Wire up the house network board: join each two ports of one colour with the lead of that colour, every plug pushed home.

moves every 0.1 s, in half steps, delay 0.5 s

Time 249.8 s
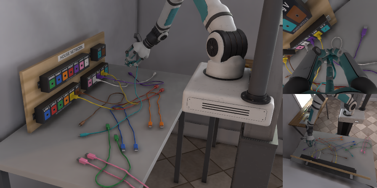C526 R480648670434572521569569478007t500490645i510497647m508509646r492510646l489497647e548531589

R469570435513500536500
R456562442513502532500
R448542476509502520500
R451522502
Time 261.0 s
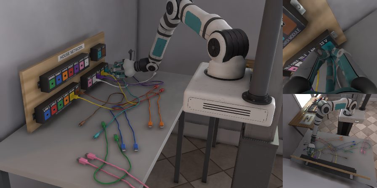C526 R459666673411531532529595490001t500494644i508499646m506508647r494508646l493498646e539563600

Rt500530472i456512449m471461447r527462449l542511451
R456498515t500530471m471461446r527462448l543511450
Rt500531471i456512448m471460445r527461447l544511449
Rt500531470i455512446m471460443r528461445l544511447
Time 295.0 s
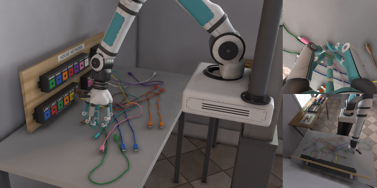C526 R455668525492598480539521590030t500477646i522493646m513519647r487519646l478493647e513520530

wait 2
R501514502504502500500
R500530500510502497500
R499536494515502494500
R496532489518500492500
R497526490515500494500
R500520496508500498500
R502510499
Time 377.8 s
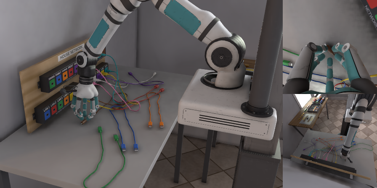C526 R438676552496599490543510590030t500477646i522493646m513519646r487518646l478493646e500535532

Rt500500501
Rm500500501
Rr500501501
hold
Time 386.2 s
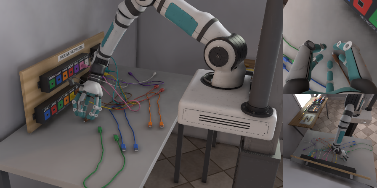C526 R438672552476583449535556575050t500471646i528491647m520528648r480529648l472491647e505541547

R511476519547500478500t500504500i496501500m497496500l504501500
R511486524534500483500t500502499i496501498m498497498r502497498l504501498
R509494520518500492500t500509496i487504494m493490494r507490494l513504494
Rt500502500i499500500m499499500r501499500l501500500
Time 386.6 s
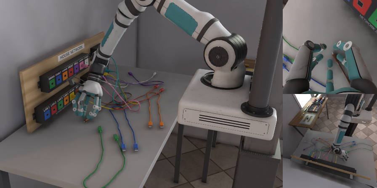C526 R438672553478585452537553577042t500471646i527491647m517524647r483524647l473491647e505538544

R503498501502500499500t500505498i492503497m495493497r505493497l508502497
Rt500510495i486505492m491488492r509488492l514504492
Rt500498501i502499501m501502501r499502501l498499501
Rt500495503i509497504m505506504r495507504l491498504
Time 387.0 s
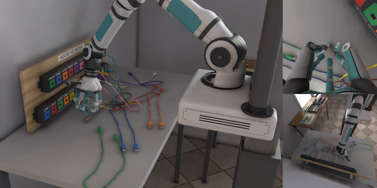C526 R440668558491597480542522588031t500476646i522493646m514519646r486519646l478493646e506531537

R503500501l488497506
R503512498503504498500i507498503
R503526496507510496500
R500534491512508493500
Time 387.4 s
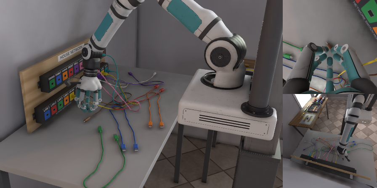C526 R440668558491598481542521588010t500485642i510497641m507510641r493509641l490496641e506531537

R495534487518502492500
R496528489517500493500
R499520494510500497500
R502512499
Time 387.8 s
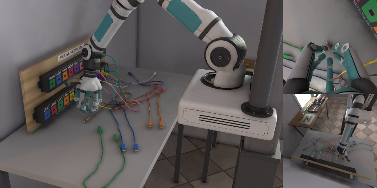C526 R441671558492598483544519588029t500478646i521493646m513518646r487518646l479493646e504532536

R503506501
hold
Rm500501501
Rr500501501
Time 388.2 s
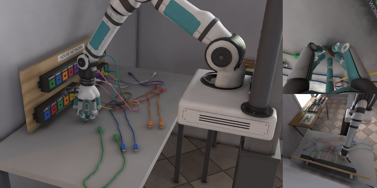C526 R440678556497600494547507588029t500477646i521493647m514518646r487518646l479493647e500536533

Rt500499501m500502501
hold
hold
R504500503487500505500
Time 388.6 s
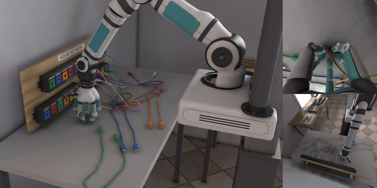C526 R440679556497600495547506588029t500477646i521493647m513518646r486518646l479493647e500536533

R505496504475500512500t500501499m501503501r500502501
R507496508472500516500
R507496508470500517500
R506496506470500517500
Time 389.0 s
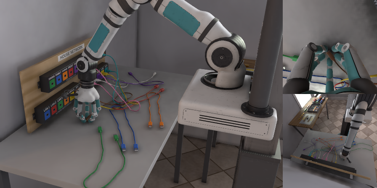C526 R440679556497600495547506588029t500476647i521493647m513518646r486518646l479493647e500536533

R504498507470500517500
R506498506470500517500
R507498508470500517500
R506498506470500517500
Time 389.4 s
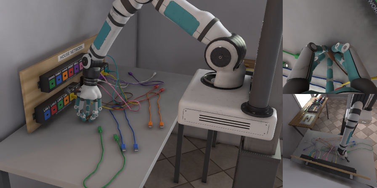C526 R440678557488596476545527585029t500477646i521493647m514518646r487518646l479493647e503537540

R504498507472500516500
R503498505483500510500
hold
Rr499502501
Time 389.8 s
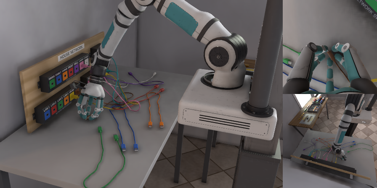C526 R441677558477587457541549577030t500477646i521493647m513519646r487518647l479493647e505541548

hold
hold
R502500499503500501500t500503500i497501500m499498500r502498500l503501500
R503502501506500499500t500502499i496501498m498497498r503497498l504501498
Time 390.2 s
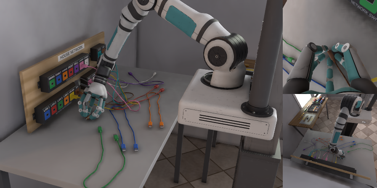C526 R441676559472579446537561570029t500477646i521493647m513518646r487518647l479493647e507546553

R503502501509500495500t500502499r503496498
R501500502510500494500t500502499i496501498m497497498r503497498l504501498
R500498500510500494500
R502498499509500495500m498498500
Rm498499500
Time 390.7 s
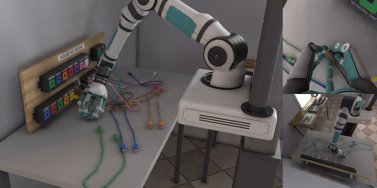C526 R441677559472580447537560571028t500479646i521493647m513518646r487517647l479493647e507545552

R503498501
hold
hold
hold
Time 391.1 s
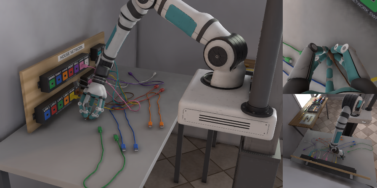C526 R441677559475585453540553575022t500481645i516494645m512515645r488515645l484495645e506543550

R503498501498500501500t500501500i498501500m497498499r503497499l502501500
R505500504493500504500i498501499m496497498l502501499
R506500506490500506500r504497498
R506500506490500506500t500502499i498501499l502501499
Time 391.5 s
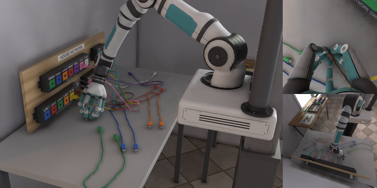C526 R441677559476585454540552575022t500481645i516494644m512515646r488514645l484495644e506543550

R506498506490500506500
R505500504491500505500l501500500
hold
R503498501
hold
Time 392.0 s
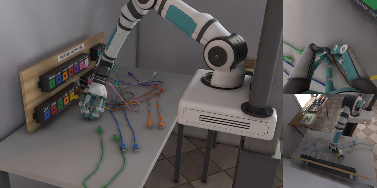C526 R442677560473582450539557572019t500482645i514495644m512513645r488513645l486495644e507545553

hold
hold
Rt500505498i494502497m492493495r508493495l507502497
Rt500512494i485505491m487486489r513485489l515505490
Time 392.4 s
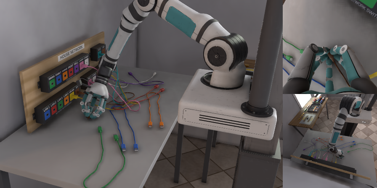C526 R442677561472579446537561570018t500483644i513496643m512513645r488512645l487496644e507547554

Rt500516490i479507485m483481483r517481483l521507485
R502496499m483482484r517482484
Rt500512492
R502494499
R500492500
hold
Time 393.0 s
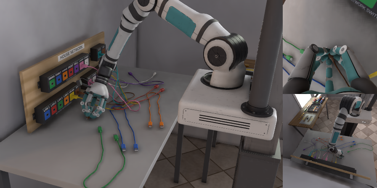C526 R442677561472579446537561570012t500487643i510496642m511510644r489509644l490496642e507547554

R502494499
R502494499502500499500
R502494499
R502496499
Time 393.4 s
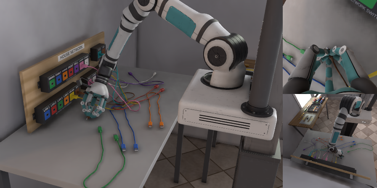C526 R442677561472579446537561570010t500489642i510496642m511509643r489509644l490496642e508546554

hold
hold
R490482469t500514491i478508483m482481481r519480480l522508483
R477466435498500501500t500515490i477508482m481480480l523508482
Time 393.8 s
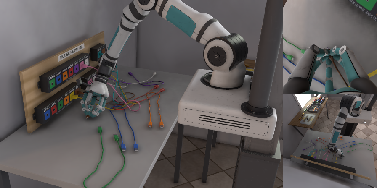C526 R442676561472579446537561570010t500489642i510496642m511509643r489509644l490496642e508545554

R468452410497502502500r519479479
R465440405495504503500
R471418422494510506500
R479398450494518506500
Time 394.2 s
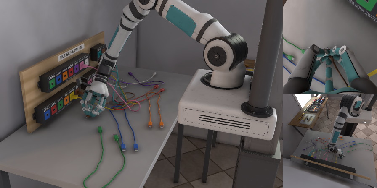C526 R441674559472579446538561570010t500489642i510496642m511509643r489509644l490496642e507544552

R490382485495526503500
R500378512495532503500
R504378528495534503500
R505380534497536502500
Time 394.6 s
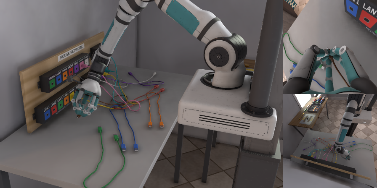C526 R434661540468577445539564567009t500489642i510496642m511509643r489508643l490496642e507532541

R509384545497540502500
R516392557497544504500
R523406574497548504500
R529418585497550504500
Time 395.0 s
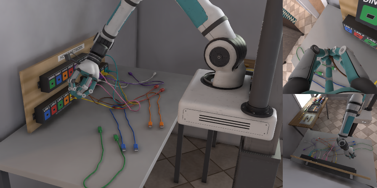C526 R432635540454574452551567554009t500489642i510496642m511509643r489508643l490496642e520515532

R531424593499552503500
R531428597499552503500
R532436599499550503500
R534448602501548502500
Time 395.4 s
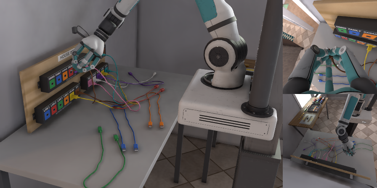C526 R435612553439573468564569533009t500489642i510496642m511509643r489508643l490496642e537504525

R538466609501540497500
R543484614501530493500
R542502616500524491500
R541512615500520491500
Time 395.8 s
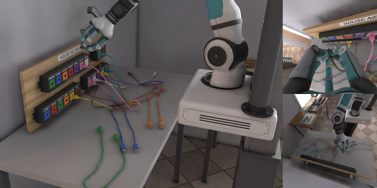C526 R441597575430571493570571506009t500489642i510496642m511509643r489508643l491496642e548499520

R543516614500516491500
R541516607500514491500
R527510565501510493500
R511502519
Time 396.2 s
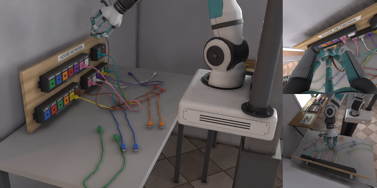C526 R449593600433573510572568488009t500489642i510496642m511509643r489508643l490496642e549500525

hold
hold
hold
hold
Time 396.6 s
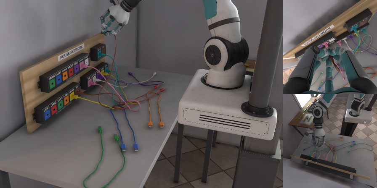C526 R457597622439578516575563480009t500489642i510496642m511509643r489508643l490496642e546504535

R517506548498506497500
R536514597498512492500
R545522617499512494500
R545526614500512500500
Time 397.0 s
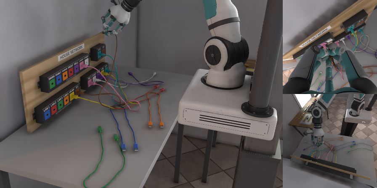C526 R457596622439578516575563480009t500489642i510496642m511509643r489508643l490496642e546504535

R545532610503508505500
R544538608506504510500
R541544607506502515500
R540548606507502517500
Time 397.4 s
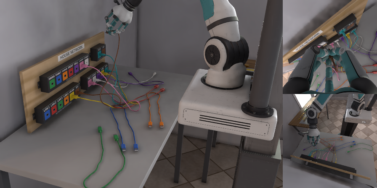C526 R462600638443580519576560474009t500489642i510496642m511509643r489508643l490496642e544509545

R541552603508502518500
R534554591509500520500
R508564530511500519500
R475570463510502517500
